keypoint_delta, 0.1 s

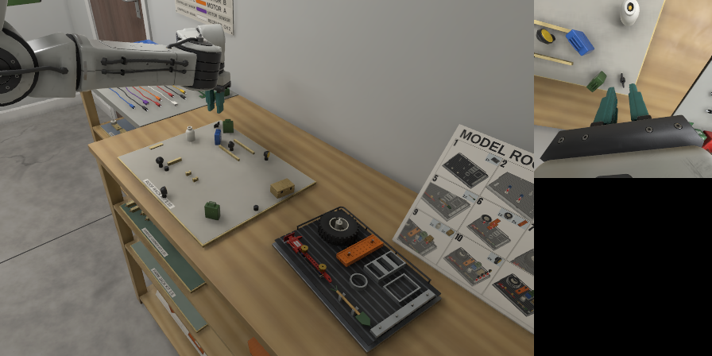R -151 565 1128, 0 100 0, -91 0 41, 24. Base. Camera 649, 2 60 80, 100 -3 0

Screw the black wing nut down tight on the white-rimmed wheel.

R500506500500501500501501501 B500500500
